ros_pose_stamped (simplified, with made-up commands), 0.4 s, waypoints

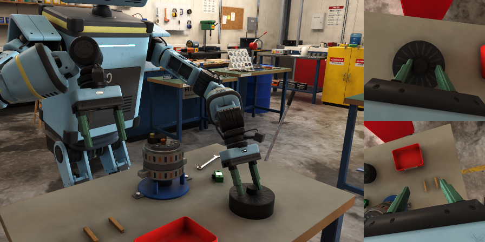R 477 -291 249, 40 -7 -92, -16 -99 1, 74. L 670 49 62, 47 -16 -87, -30 -95 1, 54. Base. Camera 1069 -671 485, -65 71 -27, 73 68 1
right_pose: {position: {x: 0.4769, y: -0.2907, z: 0.2491}, orientation: {x: 0.976, y: -0.076, z: 0.205, w: 0.021}}
right_gripper: {position: 0.0740}
left_pose: {position: {x: 0.6704, y: 0.0490, z: 0.0618}, orientation: {x: 0.955, y: -0.147, z: 0.254, w: 0.045}}
left_gripper: {position: 0.0545}
base: {forward: 0.0000, left: 0.0000, turn_left: 0.000}

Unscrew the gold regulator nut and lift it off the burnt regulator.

right_pose: {position: {x: 0.4776, y: -0.2904, z: 0.2498}, orientation: {x: 0.976, y: -0.076, z: 0.205, w: 0.021}}
left_pose: {position: {x: 0.6388, y: 0.0441, z: 0.1176}, orientation: {x: 0.924, y: -0.300, z: 0.238, w: 0.009}}
left_gripper: {position: 0.0505}
base: {forward: -0.0001, left: 0.0001, turn_left: 0.000}
